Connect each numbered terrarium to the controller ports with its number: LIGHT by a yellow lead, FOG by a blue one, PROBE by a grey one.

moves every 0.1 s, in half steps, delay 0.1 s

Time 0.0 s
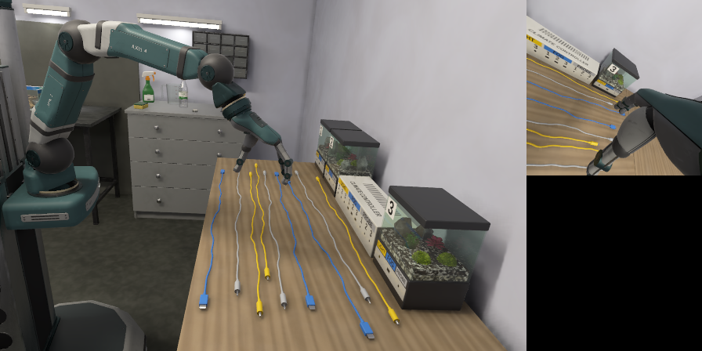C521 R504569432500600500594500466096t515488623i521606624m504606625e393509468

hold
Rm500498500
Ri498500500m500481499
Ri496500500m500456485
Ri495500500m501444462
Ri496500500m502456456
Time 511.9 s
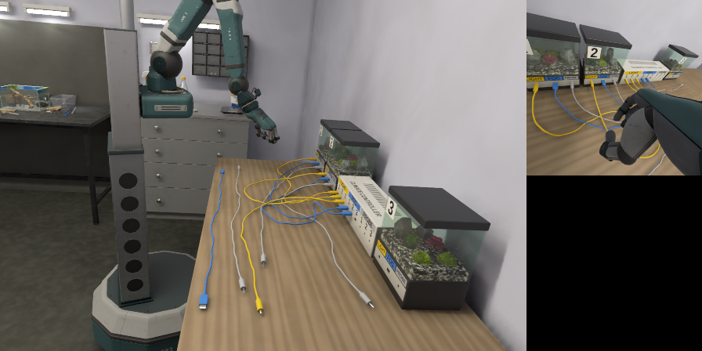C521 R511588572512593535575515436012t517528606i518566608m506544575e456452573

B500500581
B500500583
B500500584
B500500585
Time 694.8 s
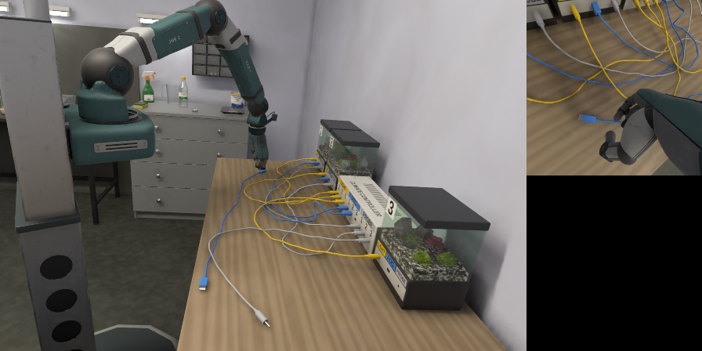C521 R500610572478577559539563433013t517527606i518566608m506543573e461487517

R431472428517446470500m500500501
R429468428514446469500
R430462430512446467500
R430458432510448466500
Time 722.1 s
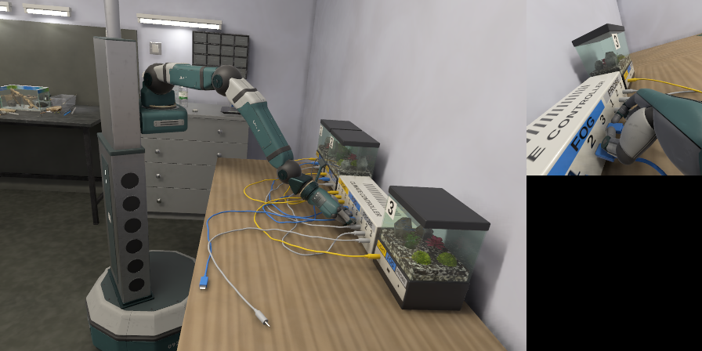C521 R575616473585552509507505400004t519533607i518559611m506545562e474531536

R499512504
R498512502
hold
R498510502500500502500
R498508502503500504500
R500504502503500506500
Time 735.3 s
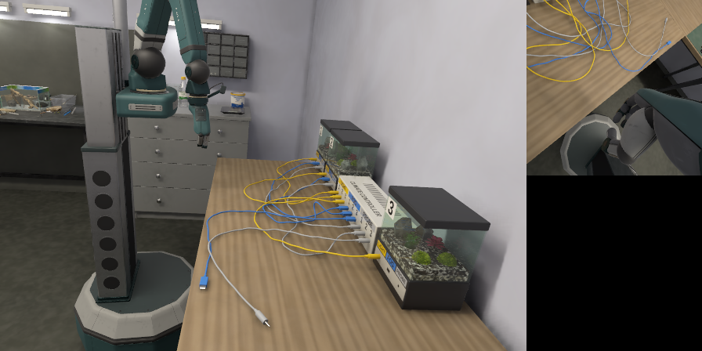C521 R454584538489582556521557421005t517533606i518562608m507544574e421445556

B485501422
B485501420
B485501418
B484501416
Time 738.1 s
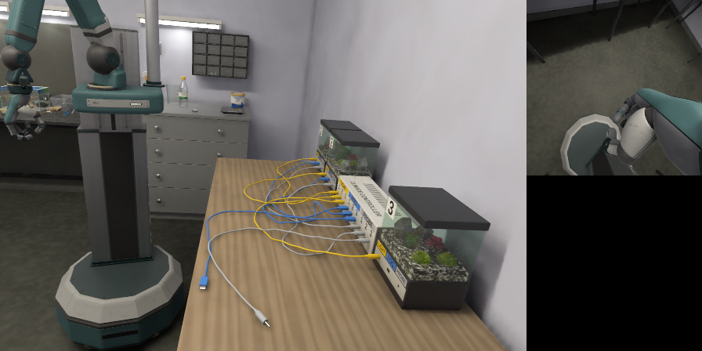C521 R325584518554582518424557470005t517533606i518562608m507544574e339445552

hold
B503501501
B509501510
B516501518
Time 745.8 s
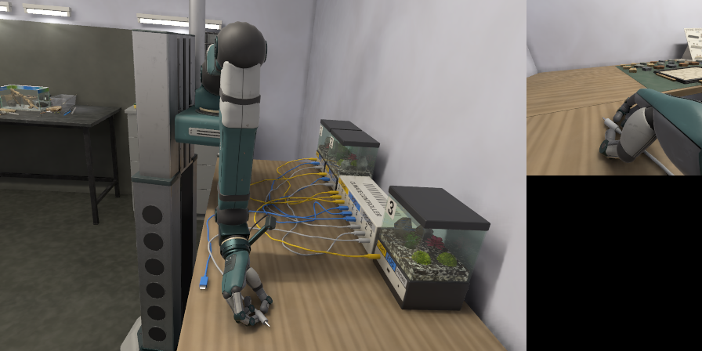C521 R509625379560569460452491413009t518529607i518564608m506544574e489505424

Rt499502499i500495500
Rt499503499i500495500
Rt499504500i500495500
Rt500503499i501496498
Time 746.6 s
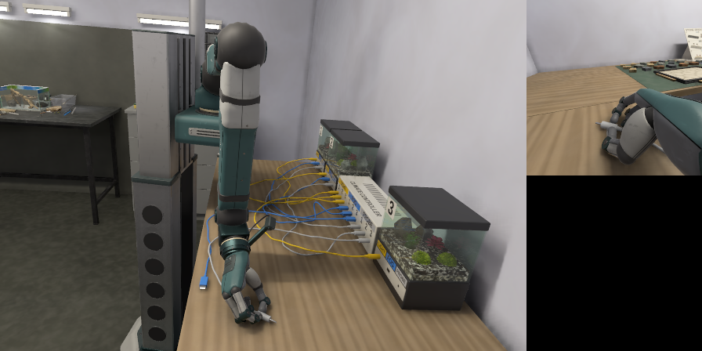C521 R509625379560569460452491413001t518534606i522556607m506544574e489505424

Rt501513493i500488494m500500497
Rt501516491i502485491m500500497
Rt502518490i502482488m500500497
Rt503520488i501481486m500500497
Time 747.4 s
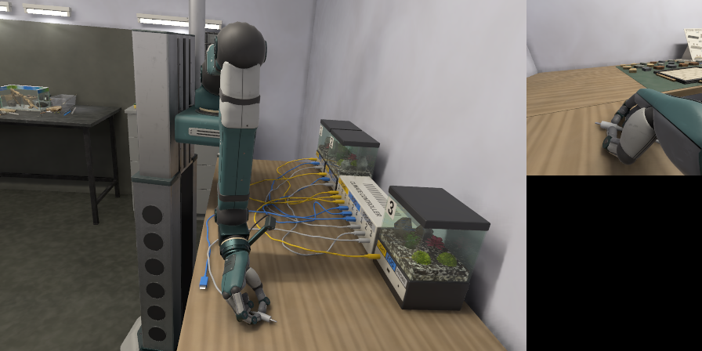C521 R509625379560569460452491413000t518535606i519556609m507544566e489505424

R500500500t503524483i505477481
R500494500m500501498
R504484501
R516470503502496501500t503521487i505480485
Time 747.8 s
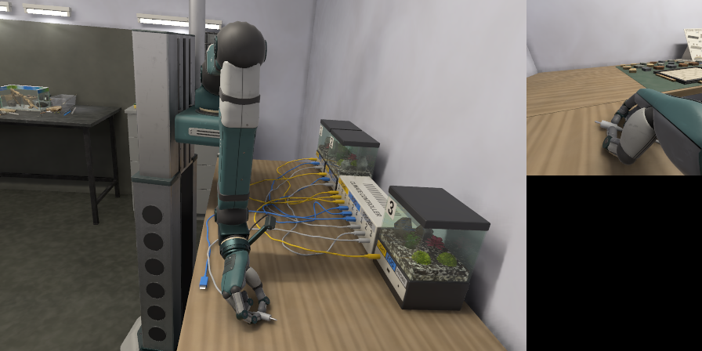C521 R509624379560569460452491413000t518535606i519556609m507544563e489504424

R533460510505492504500t502517490i503483488m500501498
R559454517506484505500t502513492i503486491
R581454525509478508500t501511493i502488492m500500499
R596454529511474509500m500499501
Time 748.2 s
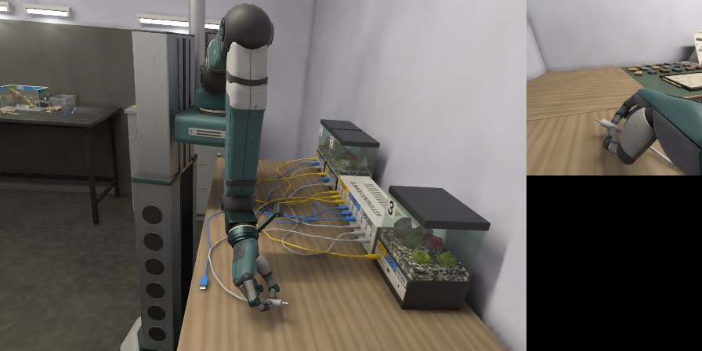C521 R516617381561572466458492410001t518535607i519556609m507546561e493495428

R603458530511472509500t501514492i502485490
R606472530511472512500t502517490i500484488
R607490531511472512500t504519488i500482487
R609510533511472512500t504521486i502480485
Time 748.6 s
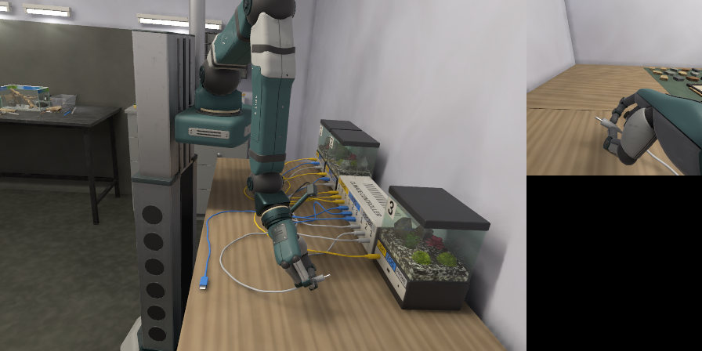C521 R536609388560578484477497403000t517535606i521555608m507545562e503483437

R607526531509472511500t504523484i504478483
R603534530508474512500t503524483i505478482
R593532530507476511500
R568522522505484507500
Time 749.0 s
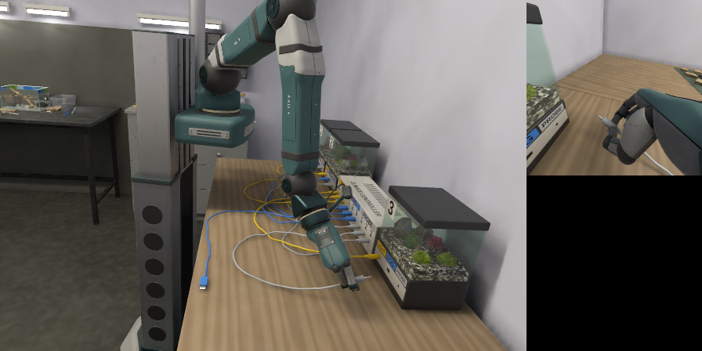C521 R558614395554584501497503400000t518536606i519555608m507545562e514485443

R541514514505490504500
R520506507
R510502503500498500500t503520487i504481486
Rt502516490i503484489m500501499
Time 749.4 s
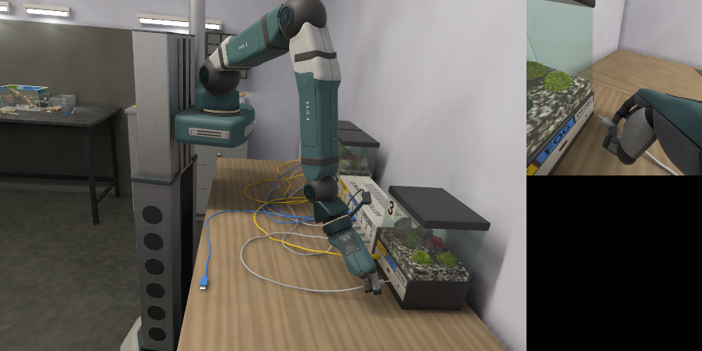C521 R568617399550586508505506400000t518536606i519555608m507545562e520488445

Rt502512493i503487492
Rt501511494i502488493
hold
Rm500499501
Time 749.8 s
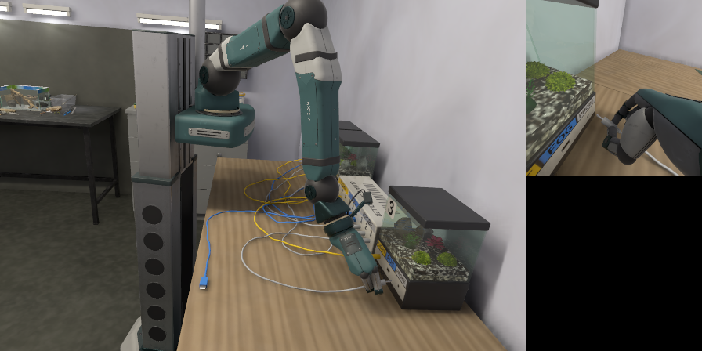C521 R569617399550586508506506400000t518535606i519555609m507546561e520488445

hold
R500502500500498503500
R506510500503494508500
R513514500505492512500
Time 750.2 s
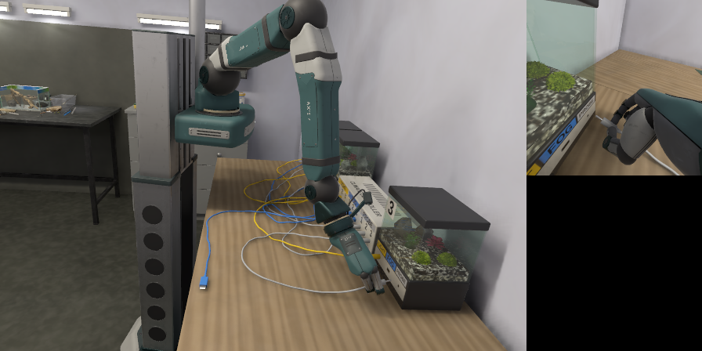C521 R568617399550586508506506400000t518535606i520555609m507545562e520488445

R514510502505494510500
R513504500502496504500
R511500499
R510498501
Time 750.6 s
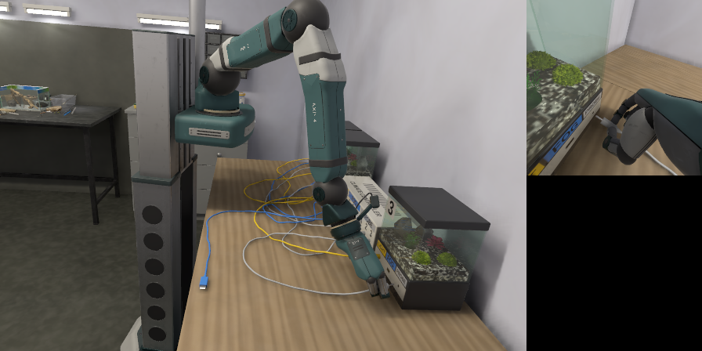C521 R571620399544589513511509401000t518535606i520555609m507545562e521490445

R510500501500498500500
R510500501
R509500502
R507498501t503513493i502487492
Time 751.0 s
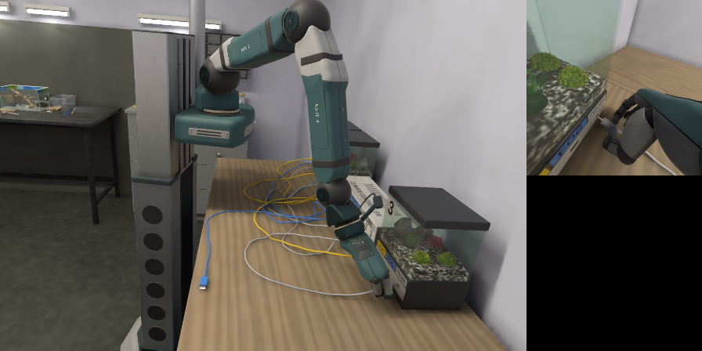C521 R573620399544589513512509401000t518535606i520555609m507545562e522490446

Rt503516491i502485490
R506498500t504518489i503483488
Rt504520487i504481486
Rt505522485i505479484
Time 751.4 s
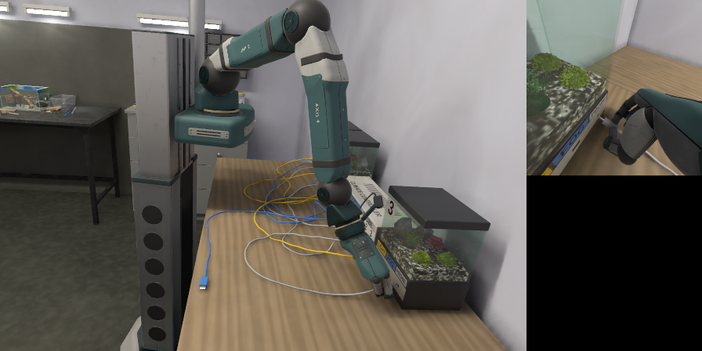C521 R573620400544589514512510401000t517535606i519555609m507545562e522490446

Rt505524483i505478482
Rt505524484
R505490497
R508484497
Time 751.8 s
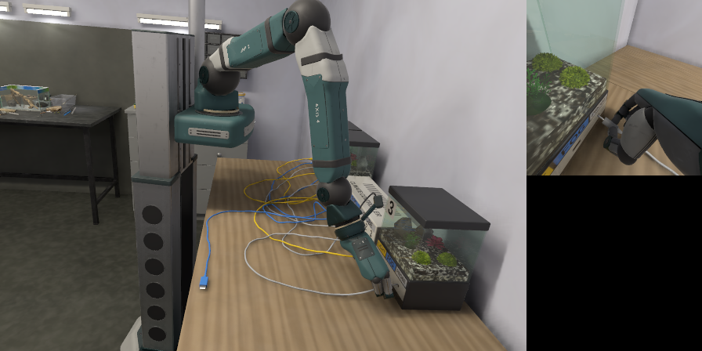C521 R573620400544589514512510401000t517536606i519555609m507545562e522490446

R508486497
hold
hold
R497498497
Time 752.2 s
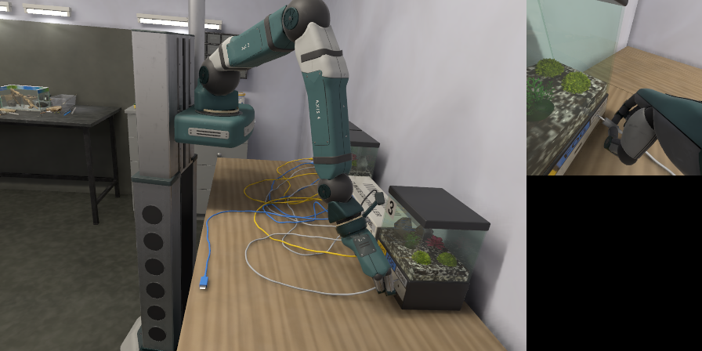C521 R574618400544589514512510401000t516536606i519555609m507545562e522489446

R491498498500502500500
R487500497
R485500495500502500500
R488500495500502500500t504522485i505479484
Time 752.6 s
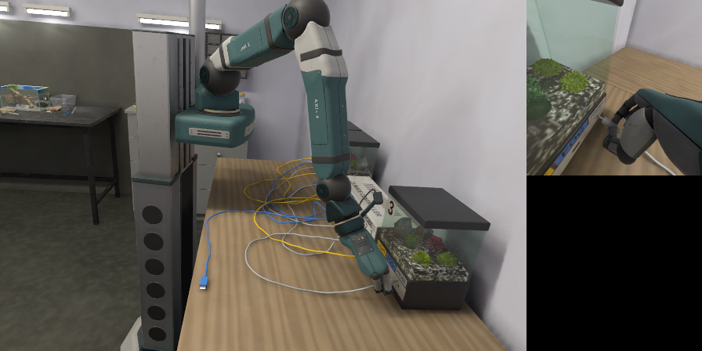C521 R572617400544589513511509401000t518536606i519555609m507545562e521488446

Rt503519488i504482487m500501499
Rt502515491i503485490
Rt502511494i503489493
hold
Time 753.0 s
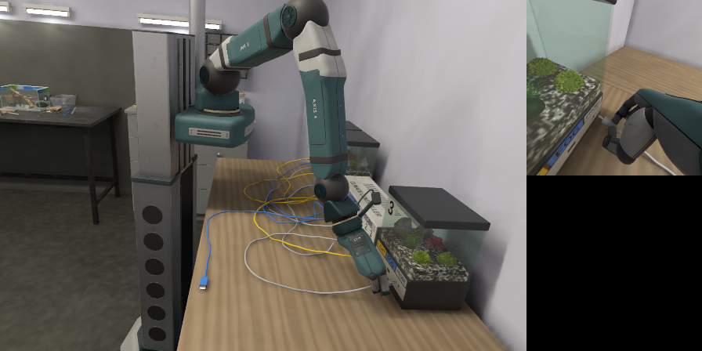C521 R571617399544589513510509401000t519536606i519555609m507546561e521488446

Rm500499501
R502500501
hold
hold
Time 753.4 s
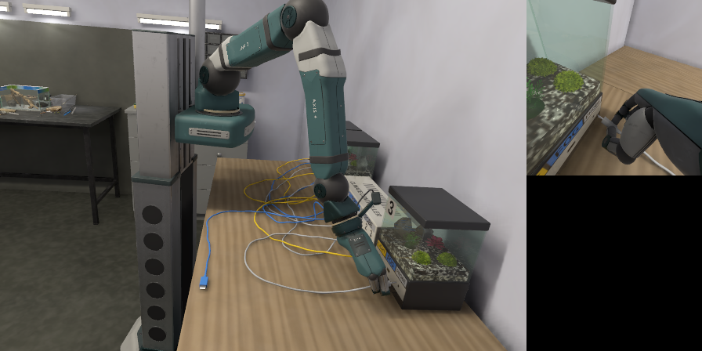C521 R571618399544589513510510401000t519535606i519555609m507545562e521488446

hold
hold
hold
hold
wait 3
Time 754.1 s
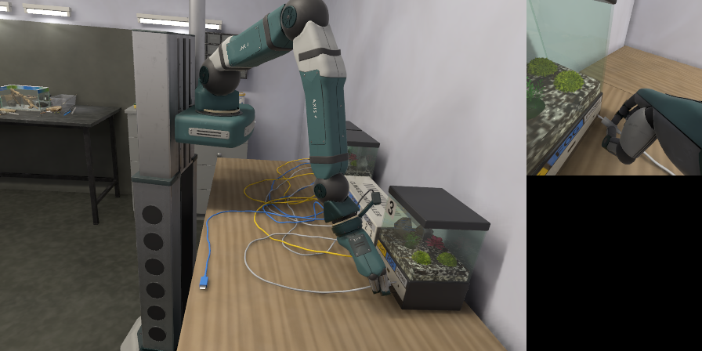C521 R571618399544589513510510401000t519535606i519555608m507545562e521488446

hold
hold
hold
hold
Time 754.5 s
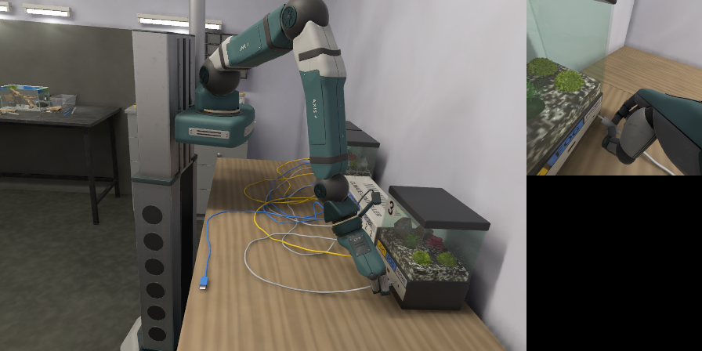C521 R571618399544589513510510401000t519535606i519555608m507545562e521488446

hold
hold
hold
Rt500512493
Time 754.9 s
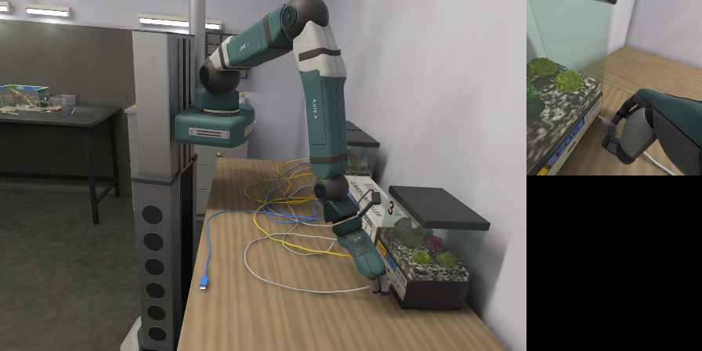C521 R571618399544589513510510401000t519535606i519555608m507545562e521488446

hold
hold
hold
hold
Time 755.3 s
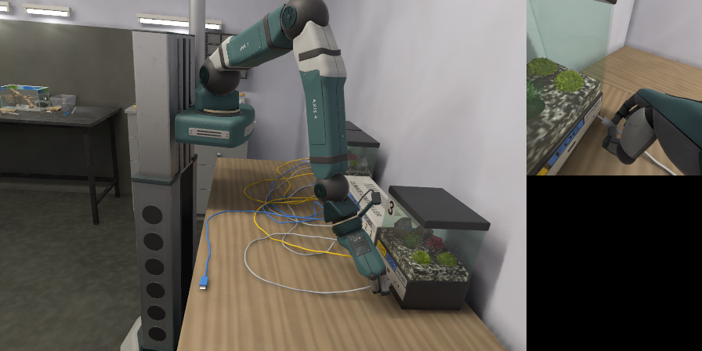C521 R571618399544589513510510401000t518535606i519555609m507545562e521488446

hold
R493500499495504493500
R487504500490510484500
R477508502483516470500
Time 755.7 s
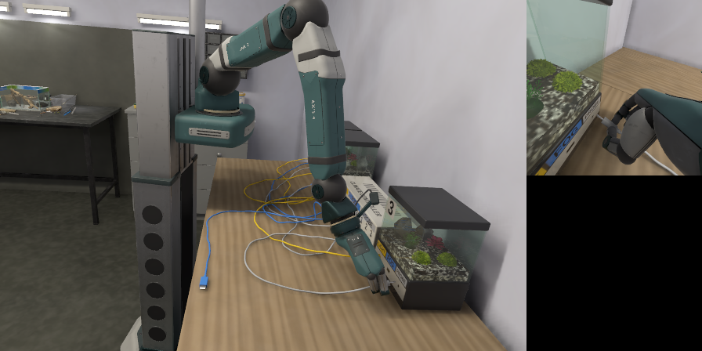C521 R570617399548587510508507401000t518535606i519555609m507545562e521488446

R472510499478520461500
R473516501480518465500t502513492i503488492
R480522502485512471500t502516491i503486491
R489526501490506484500t502518489i504484489
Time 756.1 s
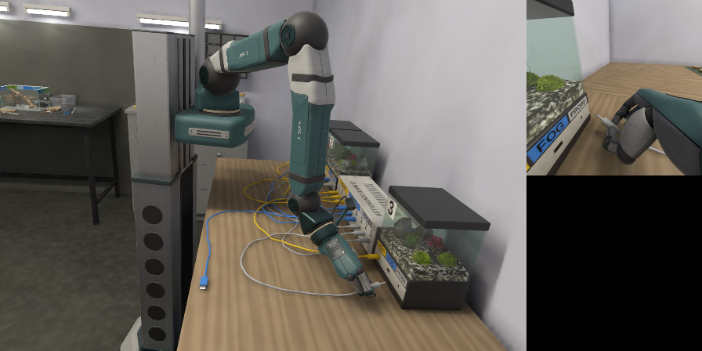C521 R566620398568573493496493400000t518535606i519555608m507545562e521497442

R494526500t502520487i504482487
R498520499t502517490i504485490
R498514499t501513493i502488493m500501499
Rt502514492i503487492
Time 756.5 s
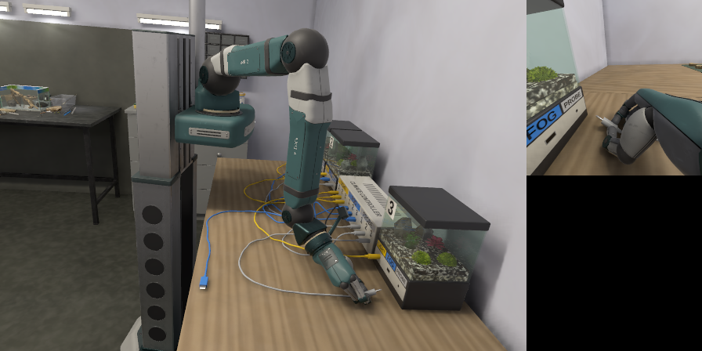C521 R565624398571570489494491401000t518535606i519555609m507545562e522505439

Rt501517490i503484490m500500501
R502502501501500498500t502519488i503482487
Rt502521486i504480485
Rt503523484i505479483
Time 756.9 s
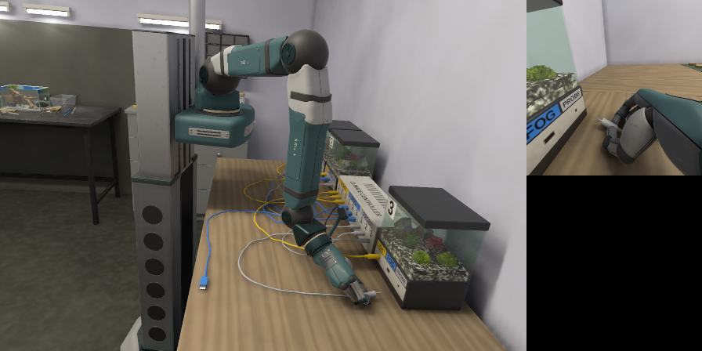C521 R565624398571569489494491401000t518535606i519555609m507545562e522505439

Rt503524483i505478482
hold
R499504502
R500506500
R500508500
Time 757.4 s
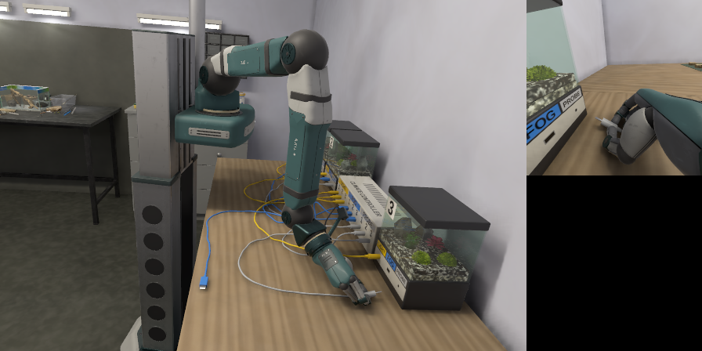C521 R565624398571569489494491401000t518536606i519555609m507545563e522505439

hold
R499504502
R502496501502500501500
R506484502503498505500
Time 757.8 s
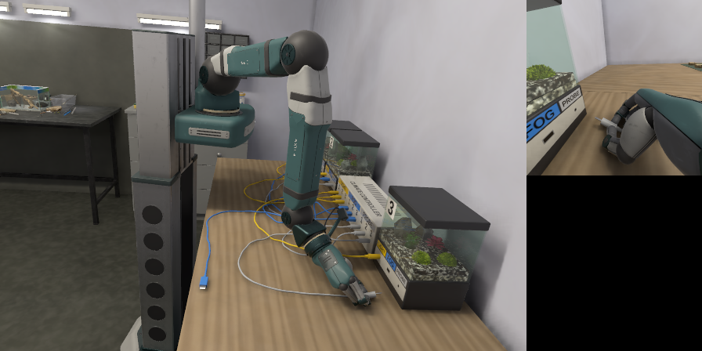C521 R565625398571569489494491401000t519536606i519555609m507545563e522505439

R510474503507494511500
R517468501512490523500t503522484i505479483
R521470500517486530500t502519488i504482487m500500499
R521478500514486527500t502515491i503485491m500501498
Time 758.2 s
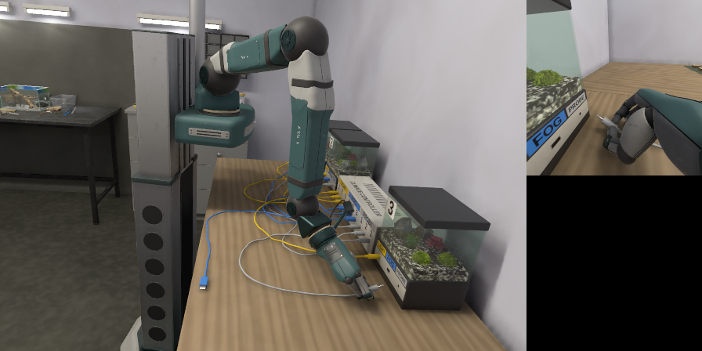C521 R567620399565576495498495400000t518536606i519555609m507545563e521497441

R514486502510490519500
R507494501507494511500
R503498500503498505500t501512493i503489493
Rm500499501
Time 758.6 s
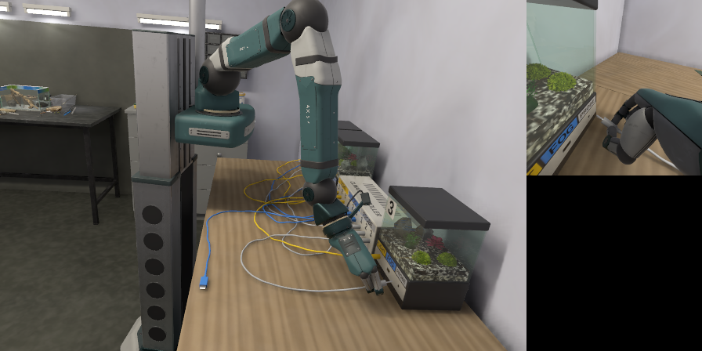C521 R569617399553585506506503400000t518535606i519555609m507546561e520489445

hold
Rt501512493
hold
hold
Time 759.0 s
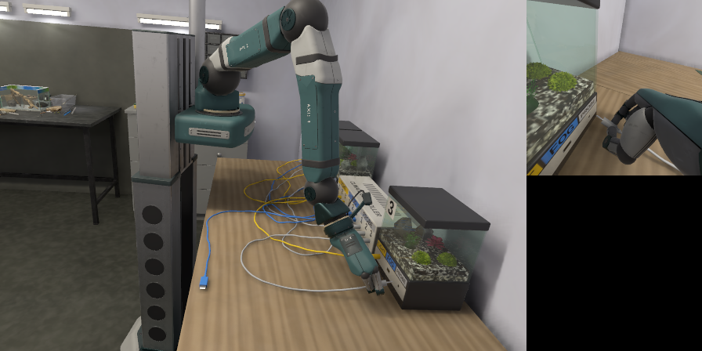C521 R569617399552585507506504400000t518535606i519555609m507545562e520489445

hold
hold
hold
hold
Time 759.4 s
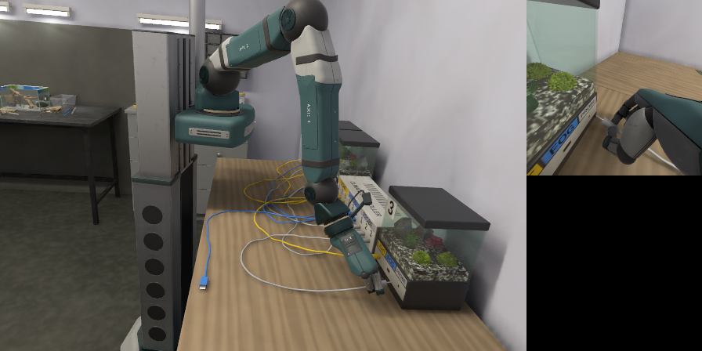C521 R569617399552585507506504400000t518535606i519555609m507545562e520489445

hold
hold
hold
hold
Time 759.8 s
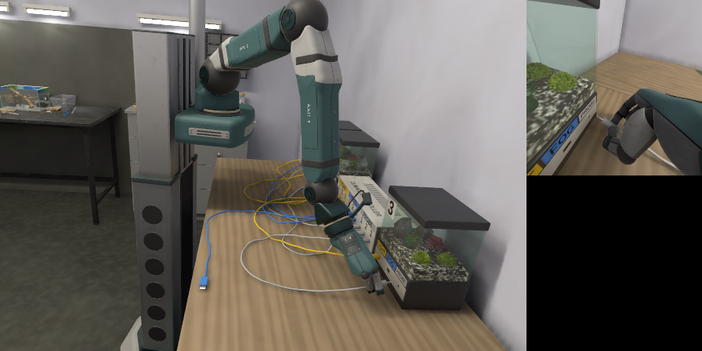C521 R569617399552585507506504400000t518535606i519555609m507545562e520489445

hold
hold
hold
hold
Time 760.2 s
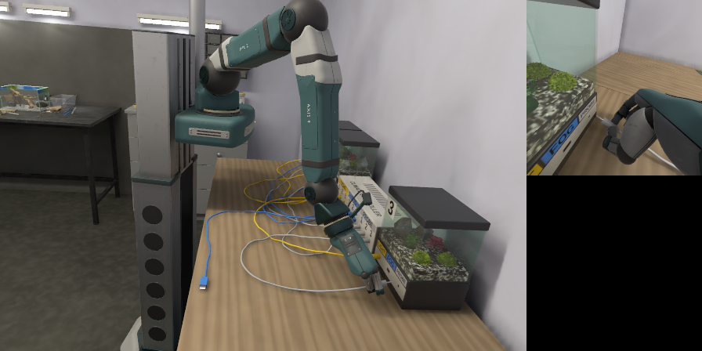C521 R569617399552585507506504400000t518535606i519555609m507545562e520489445

hold
hold
hold
hold
hold
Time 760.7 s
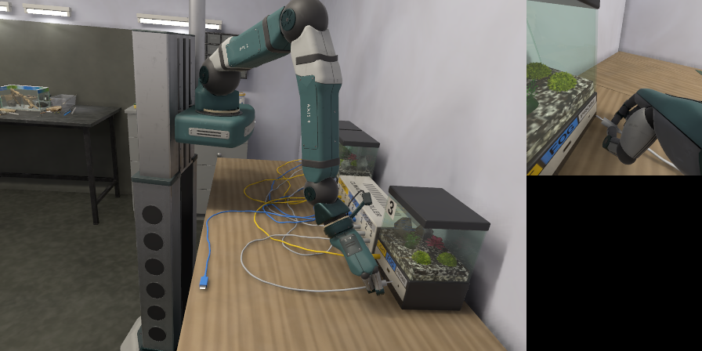C521 R569617399552585507506504400000t518535606i519555609m507545562e520489445

hold
hold
hold
hold
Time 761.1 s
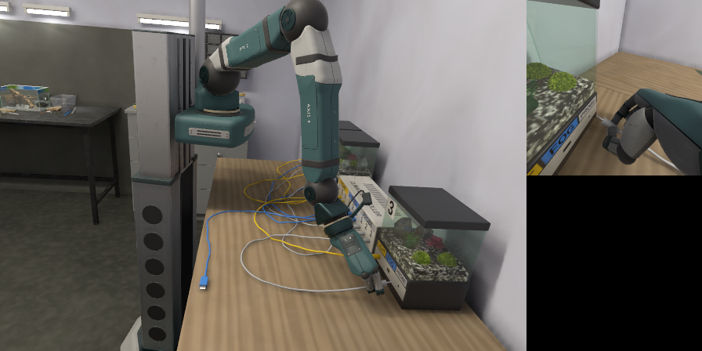C521 R569617399552585507506504400000t518535606i519555609m507545562e520489445

hold
hold
hold
hold
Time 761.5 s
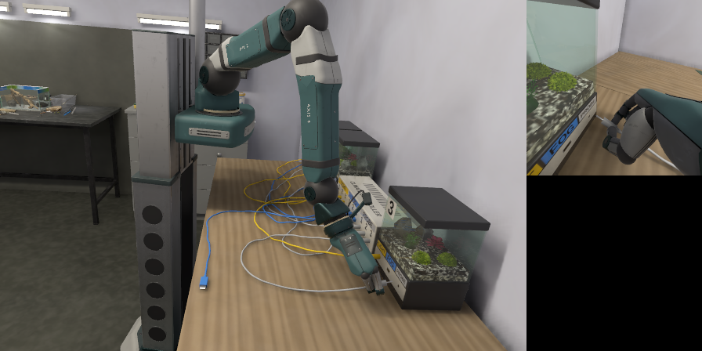C521 R569617399552585507506504400000t518535606i519555609m507545562e520489445

hold
hold
hold
hold
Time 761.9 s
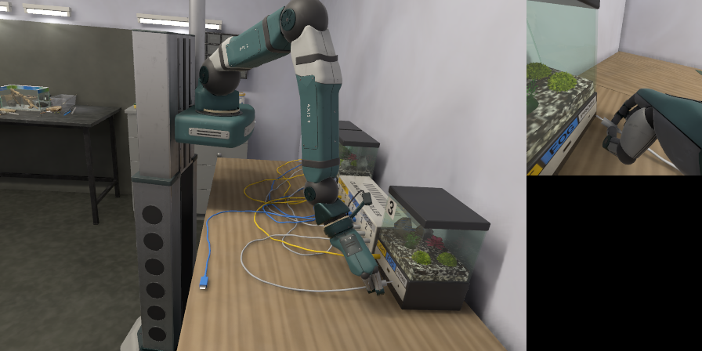C521 R569617399552585507506504400000t518535606i519555609m507545562e520489445

hold
hold
hold
hold
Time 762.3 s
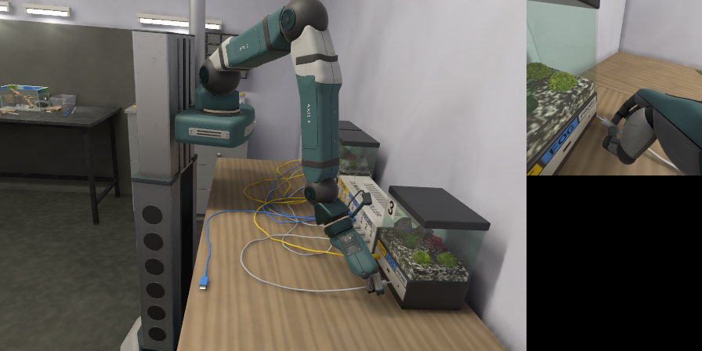C521 R569617399552585507506504400000t518535606i519555609m507545562e520489445

hold
hold
hold
hold
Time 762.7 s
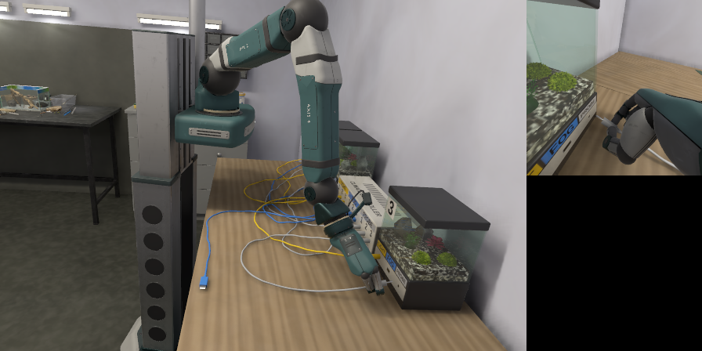C521 R569617399552585507506504400000t518535606i519555609m507545562e520489445

hold
hold
hold
hold
